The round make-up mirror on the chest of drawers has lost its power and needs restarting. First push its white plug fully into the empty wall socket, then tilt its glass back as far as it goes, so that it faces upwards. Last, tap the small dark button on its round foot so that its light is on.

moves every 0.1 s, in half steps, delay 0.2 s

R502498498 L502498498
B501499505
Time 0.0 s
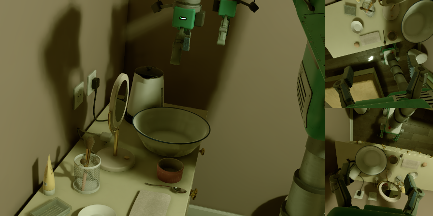C524 R560576571500600500478500402116e618506631 L522573502500600500522500598116e568501432

B503497519
B505494537
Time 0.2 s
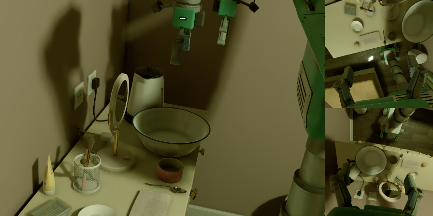C524 R560576571500600500478500402116e618506631 L522573502500600500522500598116e568501432

B507492552
B509491561
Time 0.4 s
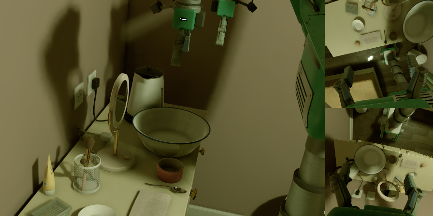C524 R557576569500600500482500402116e614506631 L522573499500600500518500598116e569501431

B510490563
B509491559
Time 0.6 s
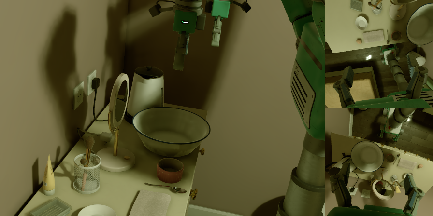C524 R551576564500600500490500400116e605506630 L522573491500600500510500600116e574502428

R504496501 B507493549
B504495533
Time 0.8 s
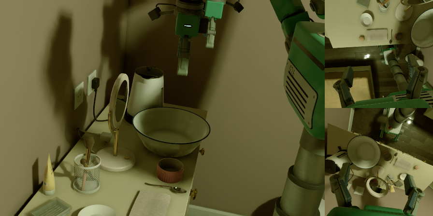C524 R545576558500600500499500400116e592506629 L523573483500600500501500600116e581502425

R506496497 B502498515
L506496499
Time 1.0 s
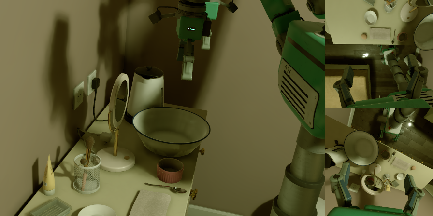C524 R541576553500600500506500400116e582506627 L524573477500600500494500600116e586502422

hold
hold
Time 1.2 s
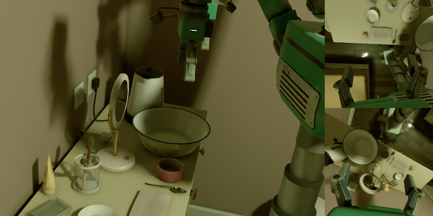C524 R540576552500600500508500400116e579506626 L525573476500600500492500600116e589501421

hold
hold
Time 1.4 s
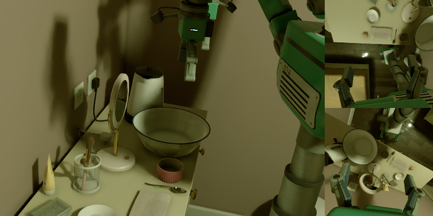C524 R541576552500600500507500400116e579506626 L525573475500600500493500600116e589501421

R488512512500500500460
R472528525500502500460
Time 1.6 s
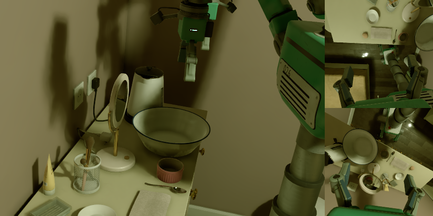C524 R540576552500600500507500400116e579506626 L525573475500600500493500600116e589501421

R456544538500502500460
R445552546500502500460
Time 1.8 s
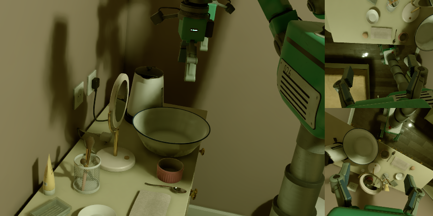C524 R539578553500600500507500400116e578506627 L525573475500600500493500600116e588501422

R440556551500502500461e465540522
R440558551500502500500e465544522
